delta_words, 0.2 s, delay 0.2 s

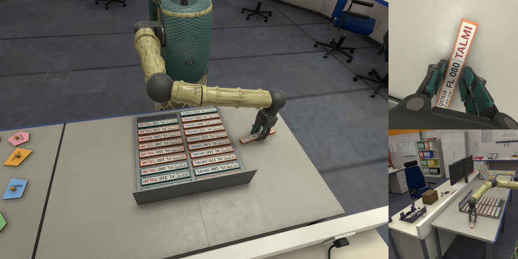R 372 789 644, 0 100 0, 41 1 -91, 40. Base. Camera 817, 4 77 64, 100 -5 0

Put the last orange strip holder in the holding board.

R down 2 tipaway 0 close 18 B500500500
